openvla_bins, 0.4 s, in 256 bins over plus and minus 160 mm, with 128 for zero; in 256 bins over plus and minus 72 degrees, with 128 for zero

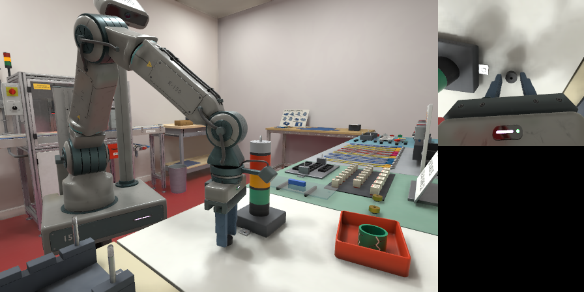R 17 187 500, 0 99 16, -43 14 -89, 40. Camera 286, -1 -99 -16

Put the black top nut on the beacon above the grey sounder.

127 130 129 128 128 128 92
